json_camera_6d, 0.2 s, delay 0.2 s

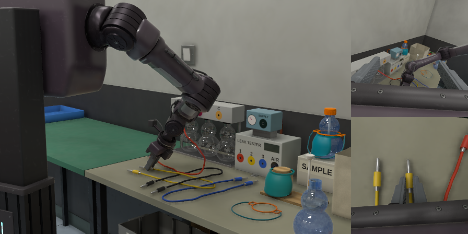R -98 187 1762, -47 75 46, 55 -16 82, 12. L -281 -282 1756, 95 12 -30, -31 4 -95, 110. Base. Camera 522, 0 -98 -18
{"right": {"position": [-0.098, 0.187, 1.762], "rotation": [-0.692, -0.638, 0.338, 0.547, -0.158, 0.822], "gripper": 0.012}, "left": {"position": [-0.281, -0.282, 1.756], "rotation": [0.106, -0.991, -0.078, -0.305, 0.042, -0.951], "gripper": 0.110}, "base": [0.000, 0.000, 0.000]}

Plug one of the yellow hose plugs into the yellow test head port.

{"right": {"position": [-0.098, 0.122, 1.752], "rotation": [-0.611, -0.660, 0.437, 0.668, -0.135, 0.731], "gripper": 0.000}, "left": {"position": [-0.281, -0.282, 1.756], "rotation": [0.106, -0.991, -0.079, -0.305, 0.043, -0.951], "gripper": 0.110}, "base": [0.000, 0.000, 0.000]}
